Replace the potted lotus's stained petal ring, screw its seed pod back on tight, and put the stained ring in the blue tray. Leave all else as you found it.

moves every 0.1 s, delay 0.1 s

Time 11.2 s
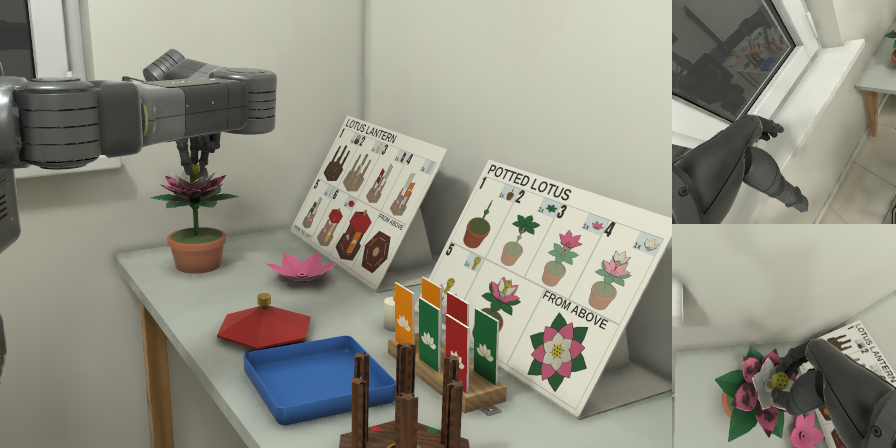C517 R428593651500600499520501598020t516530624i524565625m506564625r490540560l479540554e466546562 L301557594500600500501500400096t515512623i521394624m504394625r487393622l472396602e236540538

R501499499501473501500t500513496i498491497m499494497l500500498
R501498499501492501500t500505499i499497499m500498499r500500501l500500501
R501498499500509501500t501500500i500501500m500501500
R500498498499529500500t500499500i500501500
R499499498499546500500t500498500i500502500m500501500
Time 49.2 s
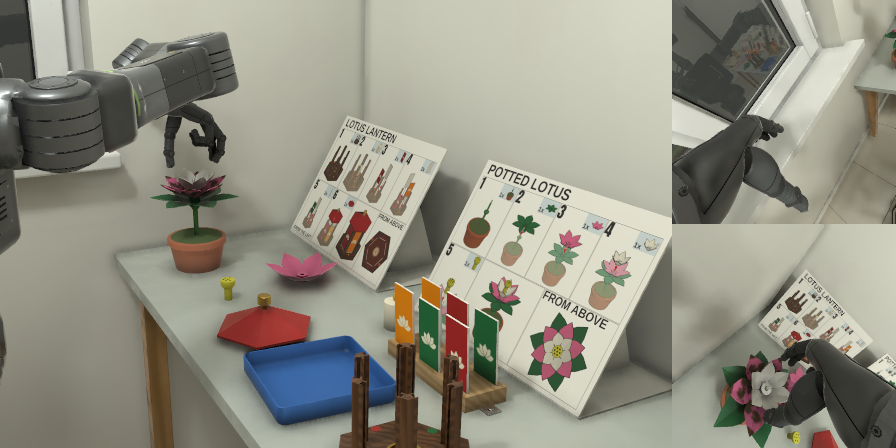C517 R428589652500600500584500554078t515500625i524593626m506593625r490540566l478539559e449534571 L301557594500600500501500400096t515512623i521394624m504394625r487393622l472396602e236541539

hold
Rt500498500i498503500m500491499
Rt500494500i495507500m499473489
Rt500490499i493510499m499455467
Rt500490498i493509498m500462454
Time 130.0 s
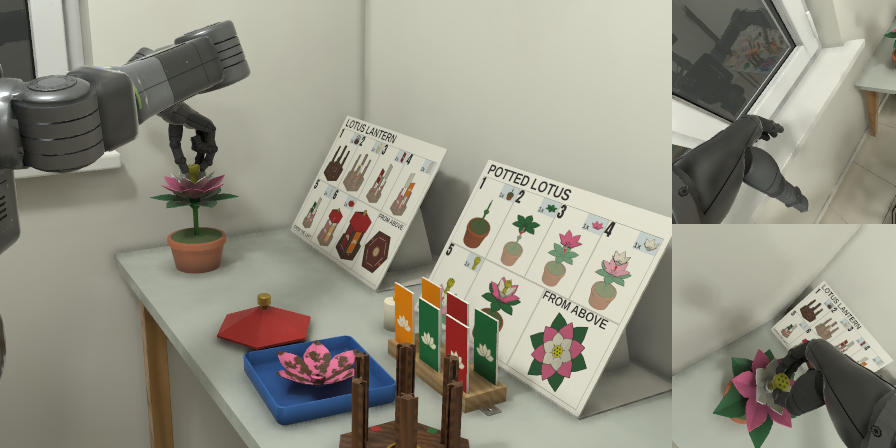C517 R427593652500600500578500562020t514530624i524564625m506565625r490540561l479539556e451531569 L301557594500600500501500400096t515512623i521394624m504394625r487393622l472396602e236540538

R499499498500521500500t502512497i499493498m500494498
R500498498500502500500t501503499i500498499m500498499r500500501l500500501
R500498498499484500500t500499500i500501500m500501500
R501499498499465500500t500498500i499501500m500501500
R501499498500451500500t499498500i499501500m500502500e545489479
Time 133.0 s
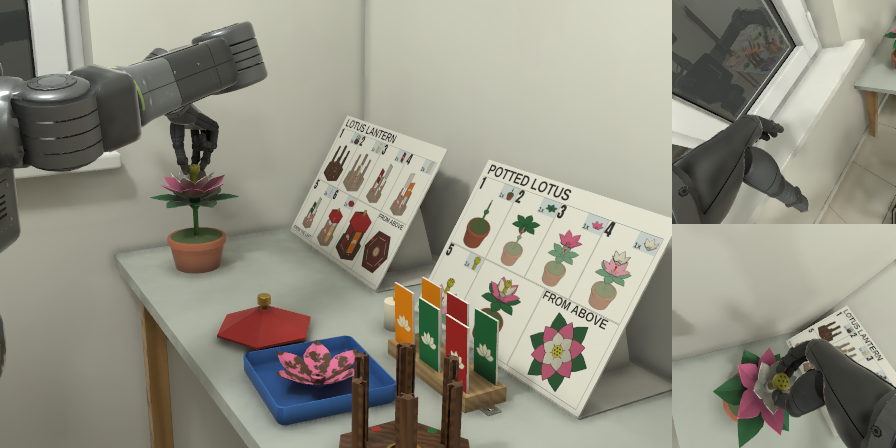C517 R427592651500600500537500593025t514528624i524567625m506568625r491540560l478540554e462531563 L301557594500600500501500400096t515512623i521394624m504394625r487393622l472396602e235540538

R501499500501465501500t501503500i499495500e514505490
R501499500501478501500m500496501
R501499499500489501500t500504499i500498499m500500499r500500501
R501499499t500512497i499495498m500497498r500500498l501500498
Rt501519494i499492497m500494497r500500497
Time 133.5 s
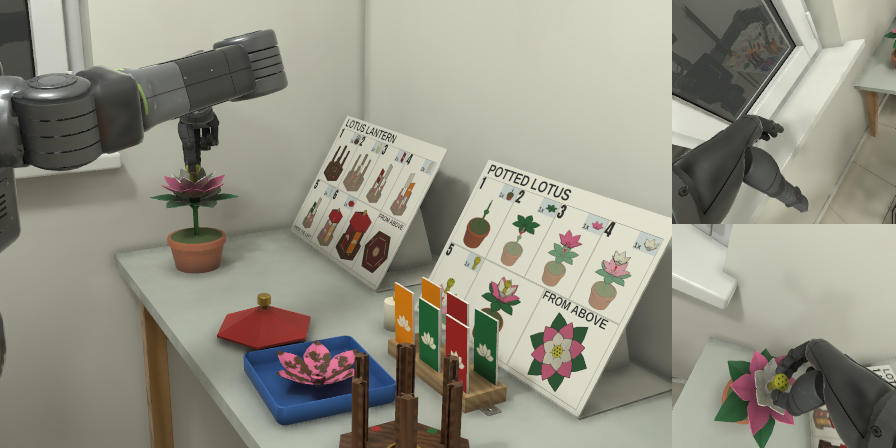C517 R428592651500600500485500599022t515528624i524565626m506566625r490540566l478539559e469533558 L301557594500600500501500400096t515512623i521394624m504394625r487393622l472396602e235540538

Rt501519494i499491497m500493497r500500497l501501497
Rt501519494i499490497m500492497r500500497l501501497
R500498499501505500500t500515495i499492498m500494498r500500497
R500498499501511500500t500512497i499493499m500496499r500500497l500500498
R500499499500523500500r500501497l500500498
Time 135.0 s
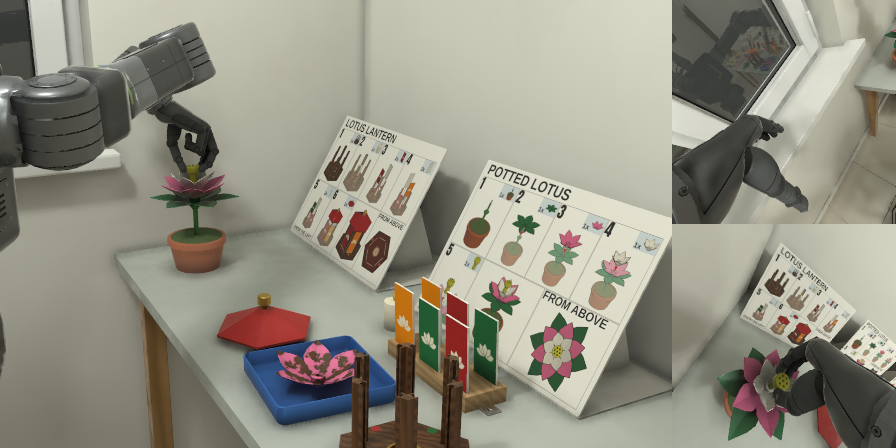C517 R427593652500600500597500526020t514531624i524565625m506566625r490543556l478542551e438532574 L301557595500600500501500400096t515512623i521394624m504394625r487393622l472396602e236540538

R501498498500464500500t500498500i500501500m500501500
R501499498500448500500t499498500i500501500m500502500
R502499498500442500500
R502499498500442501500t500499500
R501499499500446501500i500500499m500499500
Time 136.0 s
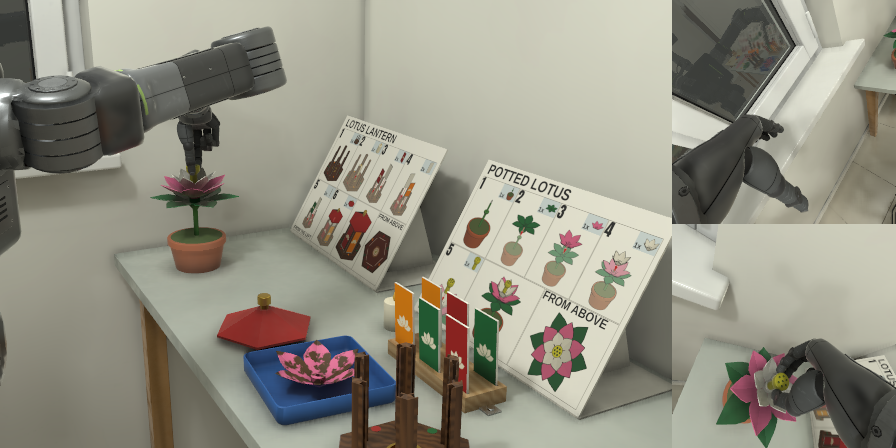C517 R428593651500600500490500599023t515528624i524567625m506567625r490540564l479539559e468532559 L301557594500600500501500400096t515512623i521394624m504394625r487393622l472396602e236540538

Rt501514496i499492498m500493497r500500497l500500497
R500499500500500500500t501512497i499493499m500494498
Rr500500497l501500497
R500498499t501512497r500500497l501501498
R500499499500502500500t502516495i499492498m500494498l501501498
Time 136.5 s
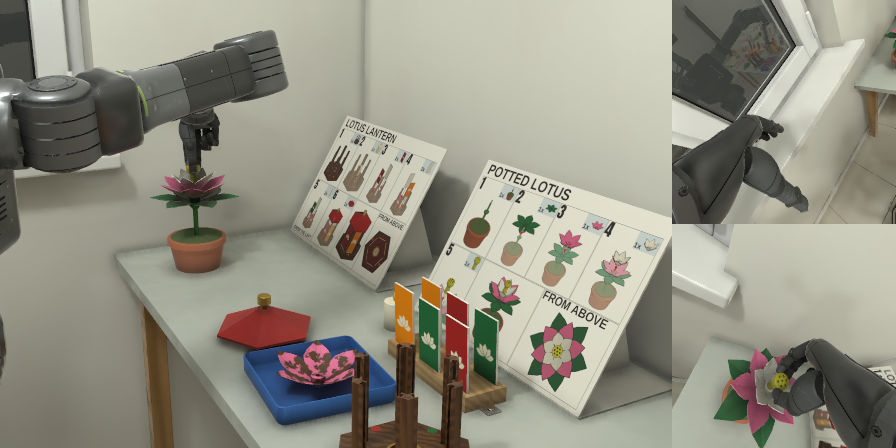C517 R428593651500600500485500599021t515530624i523566625m506565624r490540562l479539557e469533558 L301557594500600500501500400096t515512623i521394624m504394625r487393622l472396602e236540538

R500502499500507500500t502519494i499490497m500492498r500500497l500500498
R499504499500514500500m500492497l500500498
R499505499500525500500t503523492i499488497m500490497r500501497l500500498
R499506499499533500500t504526490i498487496m500489496l500501498
R499505499499537500500t505529488i498486495m500487495
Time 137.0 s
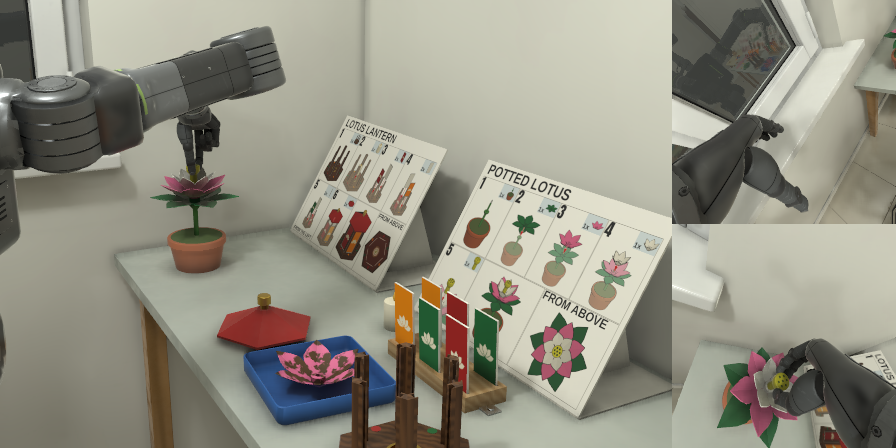C517 R428593651500600501504499600019t514530624i524565625m506565624r490541559l479540553e467531559 L301557594500600500501500400096t515512623i521394624m504394625r487393622l472396602e236540538

R500505499499537500500r499501498l500501499
R500505500499538500500l500501499
R500505500499538499500r500501499
R500505500499537499500
R500505500500537499500
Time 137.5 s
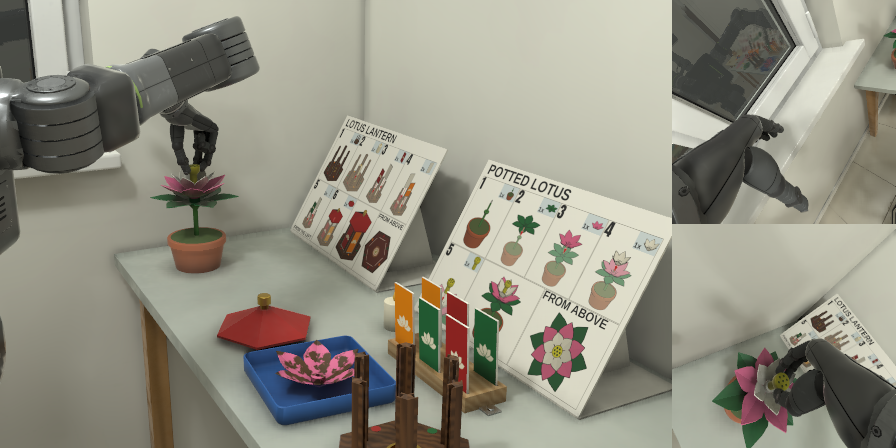C517 R428593651499600500564500577019t513531623i524564625m507565624r490542556l478542551e455529567 L301557594500600500501500400096t515512623i521394624m504394625r487393622l472396602e236540538

R500505500500538500500t508529489r500501500
R500505500499535500500
R500505500499526500500
R499505499499516500500
R500505499500508500500
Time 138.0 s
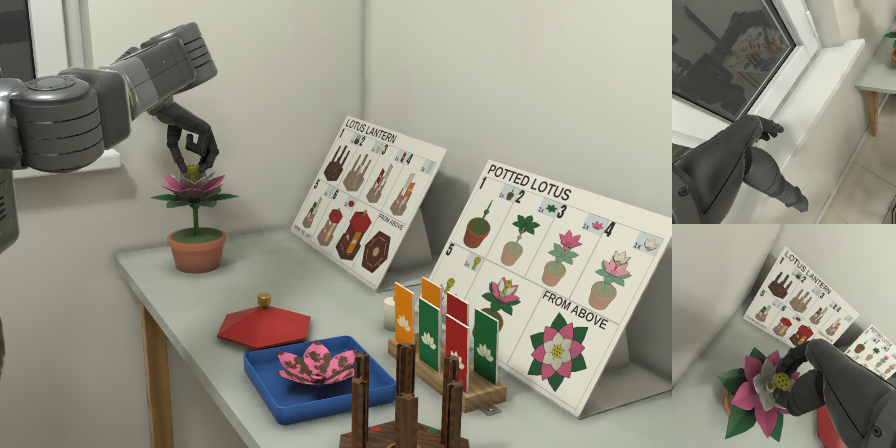C517 R427593652500600500596500529019t513531624i524564625m507565624r490543556l478542551e439532574 L301557594500600500501500400096t515512623i521394624m504394625r487393622l472396602e236540538

hold
hold
R500498499t507526490i497487496m499488495
R500497499499498500500t503512496i499494498m499494498
R500498499499493500500t499500500i500499500m500499500
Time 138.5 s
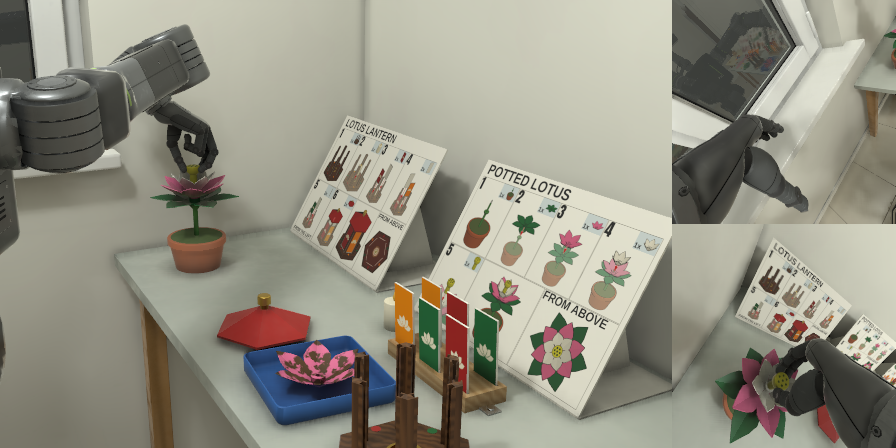C517 R427593651500600501598499522019t515531624i524565625m507565625r490543556l478542551e436533575 L301557594500600500501500400096t515512623i521394624m504394625r487393622l472396602e236540538

R500498499500484500500t499499500i500501500m501501500
R500498498500467501500t499499500i500501500m501502500
R501498498500451501500t500499500i500502500m500502500
R502499498500443501500
R502499498500442501500m500500499
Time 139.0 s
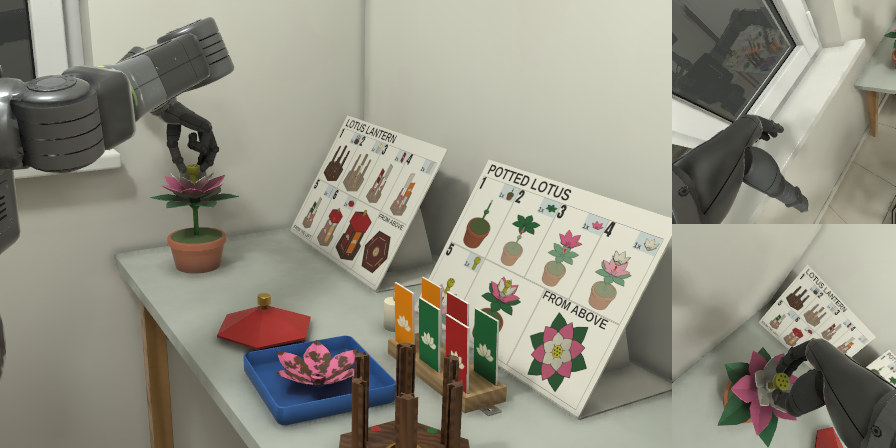C517 R427592652500600500579500561024t514529624i524567625m507569625r490543556l478542551e449529570 L301557594500600500501500400096t515512623i521394624m504394625r487393622l472396602e236540538

R502499499500445501500t500499500i500499500
R501499499501450501500e529505481
R501499499501459500500t501503500i499495500m499496501r500497510l501497508
R501498500501471500500m499497501
R502499500501483501500t501501500i499498500m500501500
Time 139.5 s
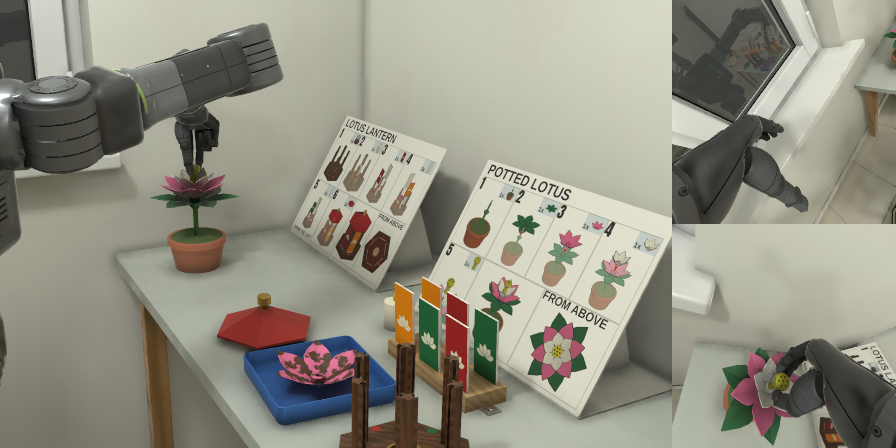C517 R427592651501600500500500600024t514528624i524567625m507568625r490542558l479541553e467531559 L301557594500600500501500400096t515512623i521394624m504394625r487393622l472396602e236540538

Rt500506498i499498499m500499499r500500501
Rt500514496i499495498m500495498r500500497l500501498
R501499499500500500500t500516495i499493498m500493498l501500497
Rt500512497i500494499m500496499r500500497l501500497
Rt500513496i499493498m500496498r500500497l501500498
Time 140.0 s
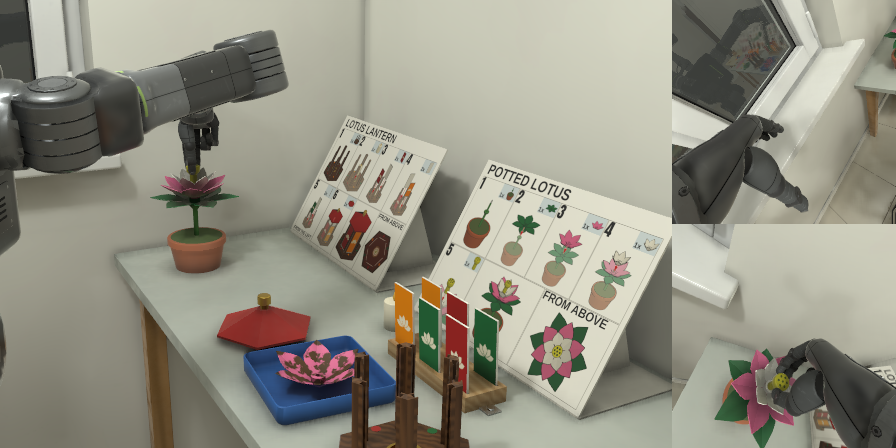C517 R428593651500600500485500599021t516530624i523565625m506566625r490540563l479539557e469533558 L301557594500600500501500400096t515512623i521394624m504394625r487393622l472396602e236540538

R501499500500501500500t500517495i499492498m500494498r500500497l500500498
R500501500500506500500t500522492i498489496m499491496r500500497l500500498
R500503499500512500500t501526490i498487496m499489496r500500497l500500498
R500505499499520500500t502527489l500501498
R501505499499527500500t503527489m500489496r499501498l500501498
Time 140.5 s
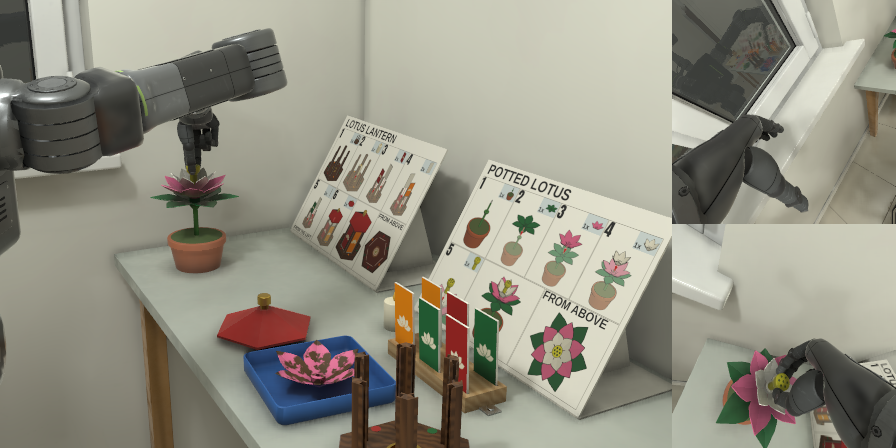C517 R428593651500600501493499600019t514531623i524564625m506566624r491540559l479539554e468532559 L301557594500600500501500400096t515512623i521394624m504394625r487393622l472396602e236540538

R501505499499531500500
R501505499500531499500i498487496l500501499
R501505499499532499500r500501499
R501505499499532500500
R501505499499532500500
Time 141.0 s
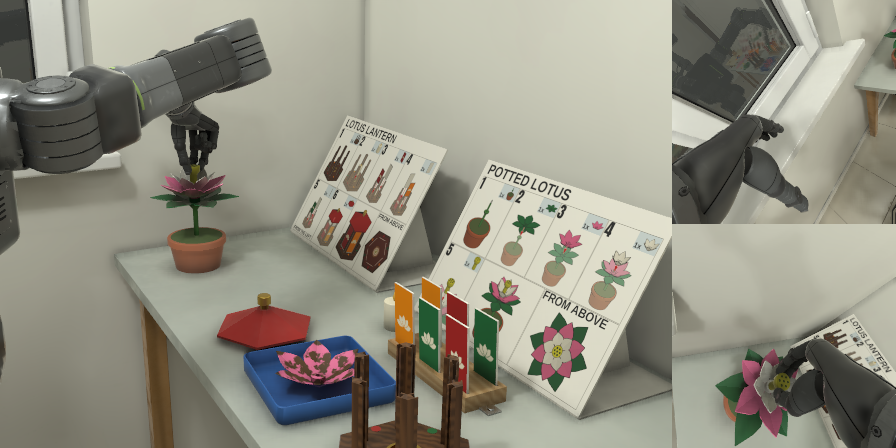C517 R427593651500600501542499591019t513531623i524564625m506566624r490541557l478541552e461529563 L301557594500600500501500400096t515512623i521394624m504394625r487393622l472396602e236540538

R501506499499531499500t505526490r500502499l500501499
R501506499499531499500
R501505499499531500500
R501505498499532500500
R501505498499530500500
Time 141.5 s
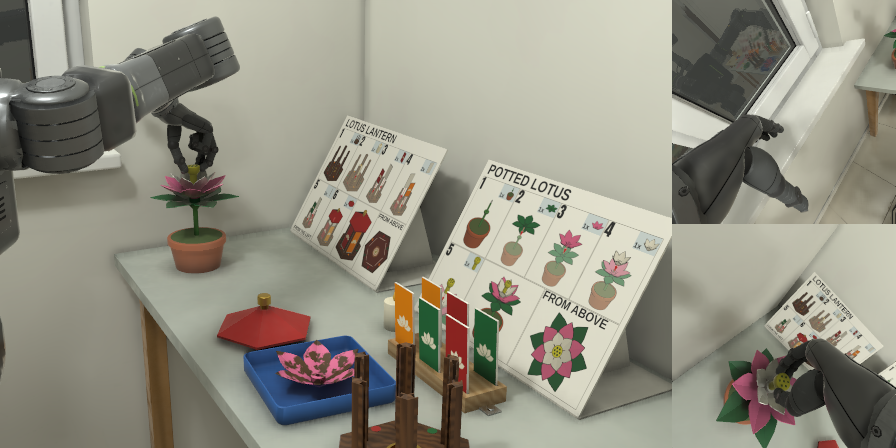C517 R427593652500600501583500556019t513531623i524564625m506566624r490543556l478542551e448530571 L301557594500600500501500400096t515512623i521394624m504394625r487393622l472396602e236540539

R501505498499524500500
R501505498499516500500
R501505498499509500500
hold
hold
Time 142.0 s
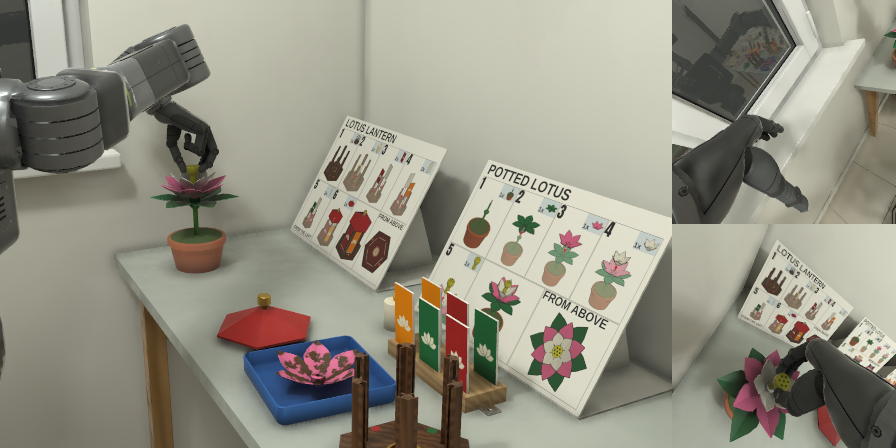C517 R427593652500600500597499523019t513531623i524564625m506566624r490543556l478542551e436533575 L301557594500600500501500400096t515512623i521394624m504394625r487393622l472396602e236540539

hold
R501498498500500500500t503514496i499493498m500494498
R501497498500499500500t499500500i500499500m500499500
R501498498500494501500t500499500i500501500m500501500
R501498498500485501500t500499500i500502500m500502500
R501498497500467500500t500499500
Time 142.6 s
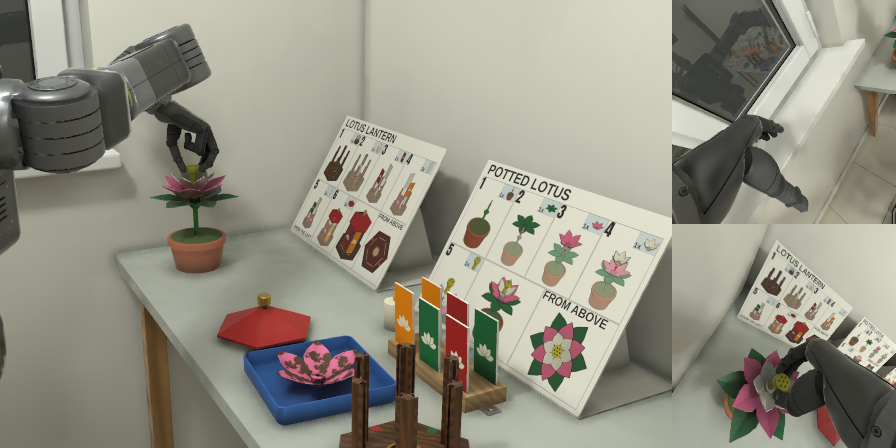C517 R427593652500600500597500526022t513529624i524565625m506567625r490543556l478542551e437532574 L301557594500600500501500400096t515512623i521394624m504394625r487393622l472396602e236540538

R502499498500451500500
R502499498500442500500
R502500498500441501500m500499500
R502499498500445501500t500501499m500498500
R502499499500449501500e529505481
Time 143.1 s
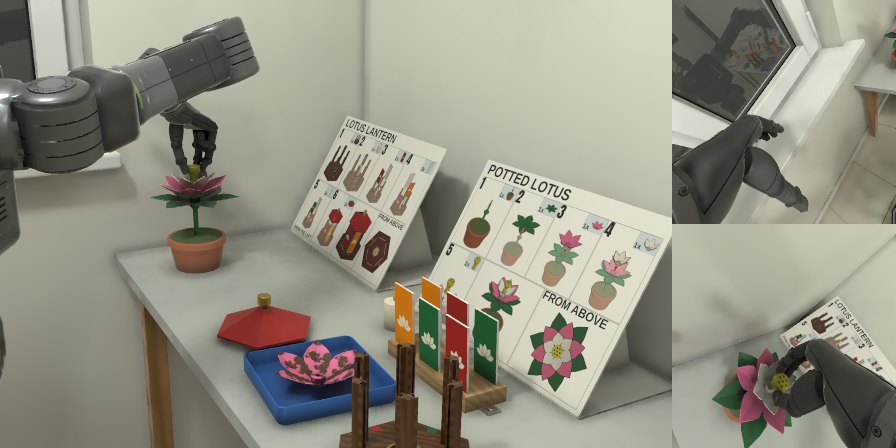C517 R427593651500600500548500588025t513528624i524567625m506569625r490543556l478542551e459529565 L301557594500600500501500400096t515512623i521394624m504394625r487393622l472396602e236540538

R501499500501457500500t502503501m500496501r500497510l501497509
R501498500501470500500t501502501m500501501
R501498500501483501500t501502500i499498500m500499500
Rt501509497i499495499m500497498r500501500l500501500
Rt501512496i499494498m500495497r500500497l501500497
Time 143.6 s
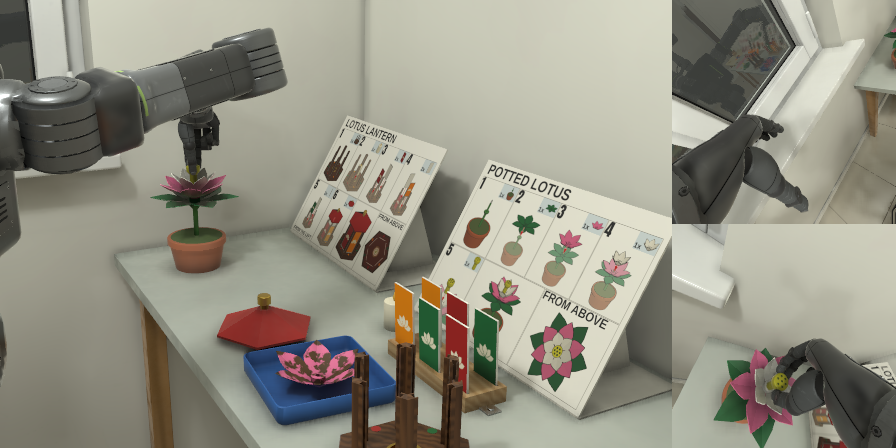C517 R428592651500600500486500599024t515528625i524567625m506567626r490540565l479539559e469532558 L301557594500600500501500400096t515512623i521394624m504394625r487393622l472396602e236540538

R500499499500500500500r500500497l501500497
Rt501514496i499492498m500494498r500500497l501500498
R500499499500501500500t501518495i499490498m500492498r500500497l500500498
R500501499500506500500t502524492i498487497m499489497l500500498
R500503499500512500500t502525491i498487496r500500497l500500498
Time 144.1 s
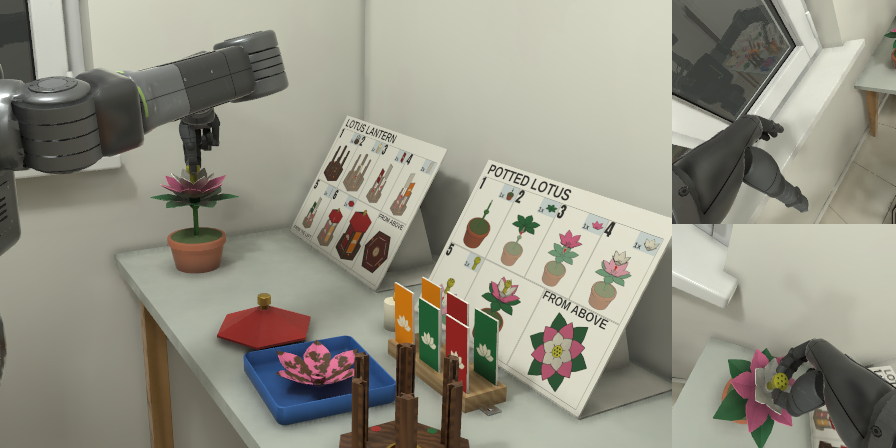C517 R428593651500600500485500599020t515529624i524565625m507565624r490540561l479539556e469533558 L301557594500600500501500400096t515512623i521394624m504394625r487393622l472396602e236540539

R500505499499520500500t503528489i498486495m499488495l500501498
R500505499499526500500t505529488i498485495r500501497l500501498
R500505499499529500500m500487495l500501498
R500505499500530499500t507529489
R500505499500530499500r499501499l500501499
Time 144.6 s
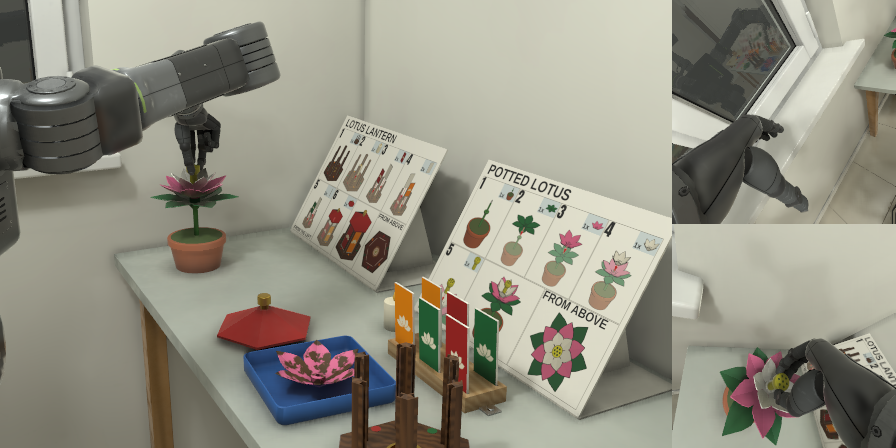C517 R428593652499600500520500598019t512530623i524564625m506564624r490541557l479540552e465530561 L301557594500600500501500400096t515512623i521394624m504394625r487393622l472396602e236540539

R500505499499530500500
R500505499499530500500
R500506499499529500500t508529489r500502499
R500506499499524500500
R500505499499517500500
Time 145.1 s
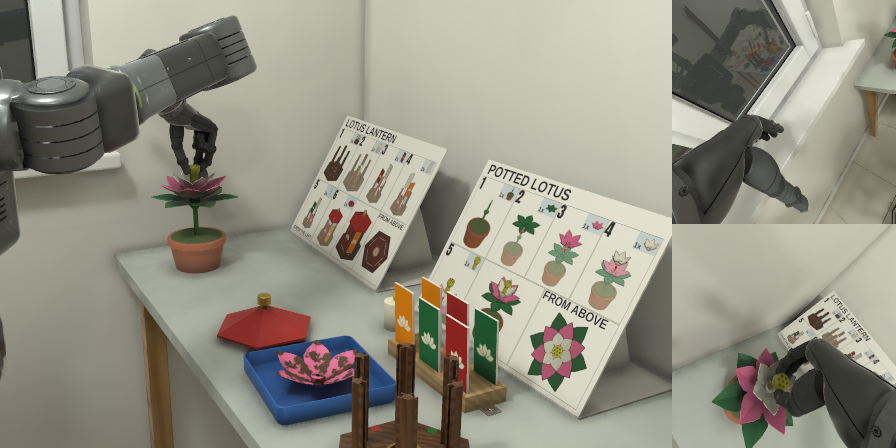C517 R428593652500600501566499575019t512530623i524563625m506564624r490542556l478541551e455529567 L301557594500600500501500400096t515512623i521394624m504394625r487393622l472396602e236540539

R500505499499509500500
hold
Rt510529488
hold
hold
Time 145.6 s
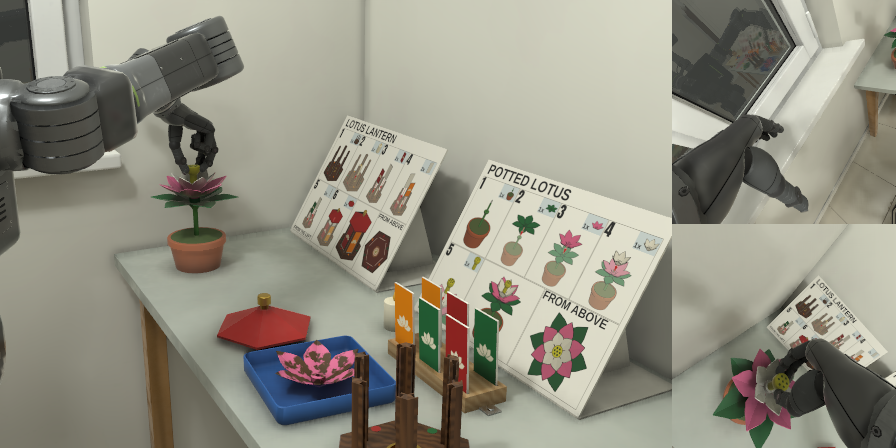C517 R428593652500600501577500564019t512530624i524564625m506564625r490543556l478541551e451529569 L301557594500600500501500400096t515512623i521394624m504394625r487393622l472396602e236540539

R500499499500496500500t505515496i499492498m500493498
R500498498499493500500t499500500i500499500m500499500
R500498499499494500500t499499500i500501500m500501500
Rt499499500m500502500
Rt499499500i500502500m500502500
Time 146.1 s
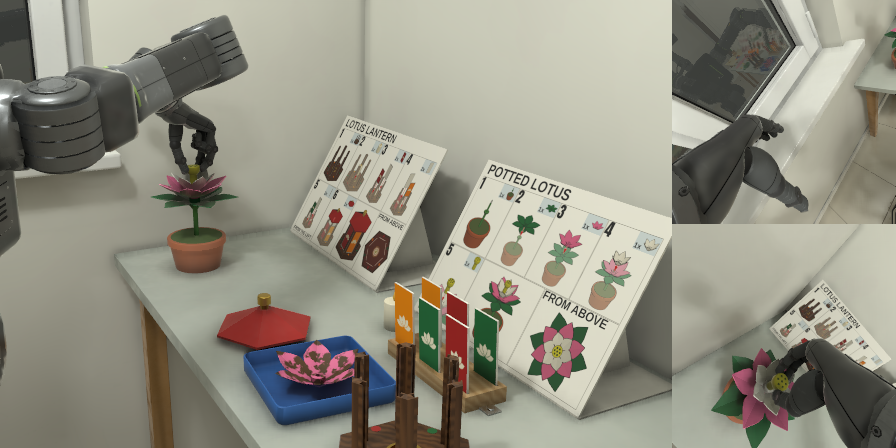C517 R428593652500600500572500569022t513528624i524565625m506565625r490543556l478541551e452529568 L301557594500600500501500400096t515512623i521394624m504394625r487393622l472396602e236540539

R500497498t499498500i500502500m500503500
R500490498t501491500i500509500m500509500r500498504l500499502
R501480498t502486500i499514500m500516500r500499504l501498505
R503466497t502483500i499517500m500517500r500498507
R506457494t501484500i500515500m500514500l500499503
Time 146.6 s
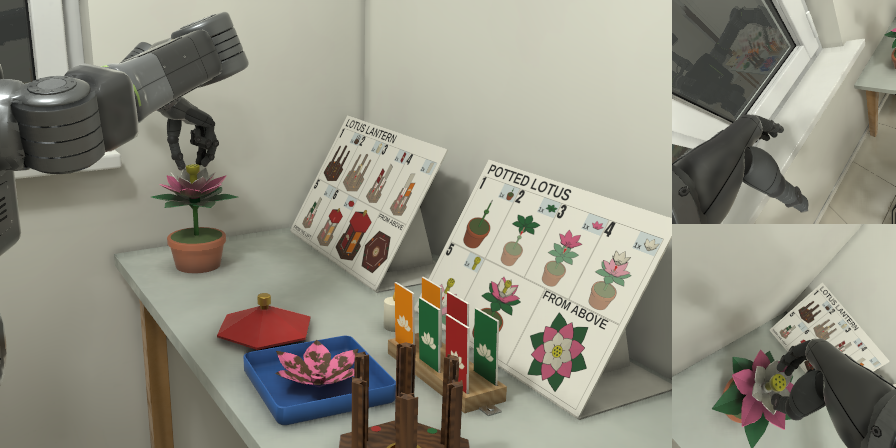C517 R427589651500600500572500570040t513520624i524574625m506575625r490542559l478540553e452527568 L301557594500600500501500400096t515512623i521394624m504394625r487393622l472396602e236540538

R513454485i500509500r500500503l500500502
R521459476t501495500r500500502l500500502
R527465470r500500502
R529472469l500500502
R523480475r500500502
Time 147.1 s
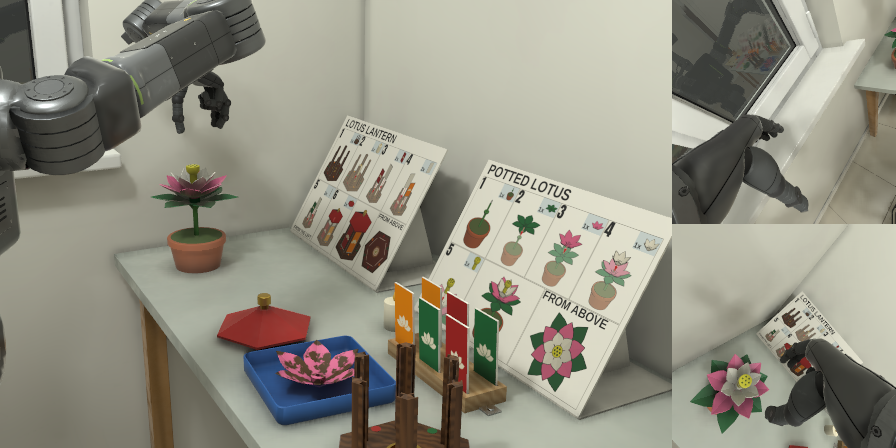C517 R435568643500600500572500569070t515504624i524589626m506589625r490541564l478539558e462518559 L301557594500600500501500400096t515512623i521394624m504394625r487393622l472396602e236540538

R515487483
R507493491l501500501
hold
hold
hold
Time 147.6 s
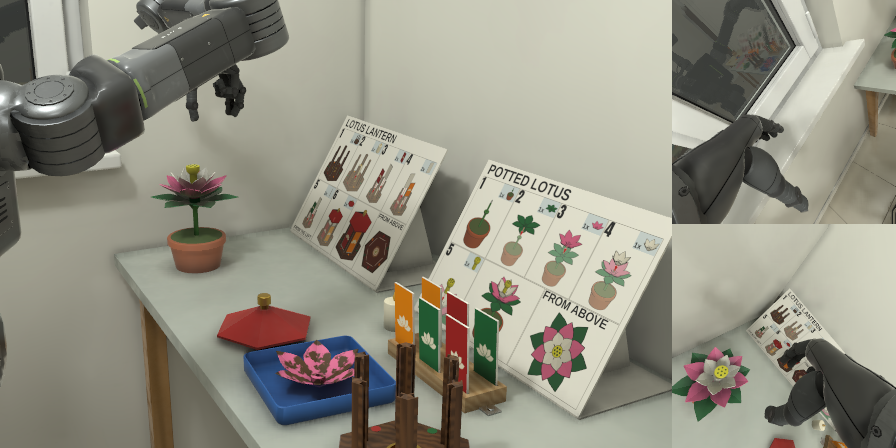C517 R442563635500600500572500570070t515504624i524589626m506589625r490541566l479539560e469516552 L301557594500600500501500400096t515512623i521394624m504394625r487393622l472396602e236540539

hold
hold
hold
hold
hold
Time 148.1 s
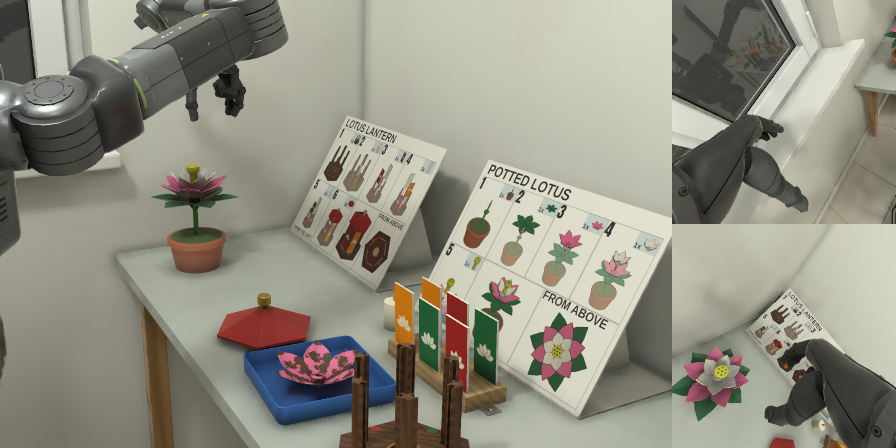C517 R442563636500600500572500569070t515504624i524589626m506589625r490541566l479539560e469516552 L301557594500600500501500400096t515512623i521394624m504394625r487393622l472396602e236540539

hold
R500499499
hold
